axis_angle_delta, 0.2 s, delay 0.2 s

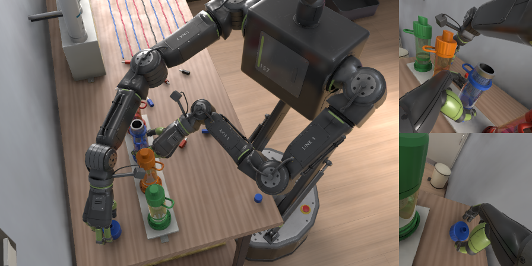R 680 -71 40, 0 0 -100, 76 65 0, 58, tips 15 11 124, 24 83 125, 6 84 125, -10 40 66, -21 39 59. L 455 -208 76, 42 -71 -56, -86 -50 0, 60, tips 15 -9 124, 24 -84 125, 7 -85 126, -10 -40 66, -21 -39 60. Base. Camera 810 429 1120, -40 -42 -81, -73 68 0

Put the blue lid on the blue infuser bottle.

right position: 0.0 0.0 -1.6; gripper: 4.3; thumb: 0.0 0.7 0.0; index: 0.0 -0.8 0.0; middle: 0.0 -0.9 0.0; ring: 0.0 -0.1 0.0; little: 0.0 0.0 0.1
left position: 0.0 0.0 0.0; gripper: 6.0; thumb: 0.0 0.0 0.0; index: 0.0 0.0 0.0; middle: 0.0 0.0 0.0; ring: 0.0 0.0 0.0; little: 0.0 0.0 0.0
base: 0.0 0.0 0.0
